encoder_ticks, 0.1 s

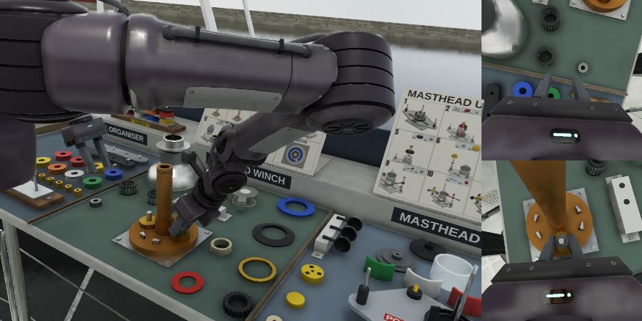R joints 91 55 -124 110 -29 8 -122, 432 -116 47, 7 56 -83, 99 -13 0, 28. L joints 95 58 -116 98 -49 16 -130, 495 211 84, 6 -41 -91, -99 -13 0, 41. Torso joints 805. Base. Camera -148 -561 501, 82 44 -37, 50 -86 8
3081,2676,637,3297,1719,2138,661,28,3132,2703,725,3167,1491,2228,570,41,805,0,0,2048

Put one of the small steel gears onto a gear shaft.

3080,2674,637,3297,1719,2138,662,43,3082,2735,729,3219,1558,2206,575,41,805,0,0,2048
